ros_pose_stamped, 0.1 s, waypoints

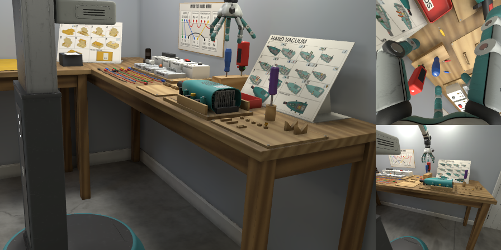R 686 -31 1089, -1 0 -100, -11 99 0, 117, tips 0 -69 147, 112 -36 130, 39 53 147, -38 53 146, -113 -37 129. Base. Camera -278 -1450 1179, 47 84 -27, 88 -47 4
pose: {position: {x: 0.6855, y: -0.0310, z: 1.0894}, orientation: {x: 0.054, y: -0.999, z: 0.000, w: 0.003}}
gripper: {position: 0.1174}
thumb: {thumb_x: 0.0000, thumb_y: -0.0694, thumb_z: 0.1466}
index: {index_x: 0.1117, index_y: -0.0362, index_z: 0.1303}
middle: {middle_x: 0.0386, middle_y: 0.0529, middle_z: 0.1465}
ring: {ring_x: -0.0385, ring_y: 0.0527, ring_z: 0.1464}
little: {little_x: -0.1126, little_y: -0.0366, little_z: 0.1290}
base: {forward: 0.0000, left: 0.0000, turn_left: 0.000}

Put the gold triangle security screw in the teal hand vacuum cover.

pose: {position: {x: 0.6859, y: -0.0310, z: 1.0862}, orientation: {x: 0.055, y: -0.998, z: 0.001, w: 0.000}}
gripper: {position: 0.0932}
thumb: {thumb_x: 0.0000, thumb_y: -0.0596, thumb_z: 0.1466}
index: {index_x: 0.1133, index_y: -0.0368, index_z: 0.1295}
middle: {middle_x: 0.0296, middle_y: 0.0403, middle_z: 0.1465}
ring: {ring_x: -0.0295, ring_y: 0.0402, ring_z: 0.1464}
little: {little_x: -0.1130, little_y: -0.0371, little_z: 0.1285}
base: {forward: 0.0004, left: 0.0005, turn_left: 0.000}
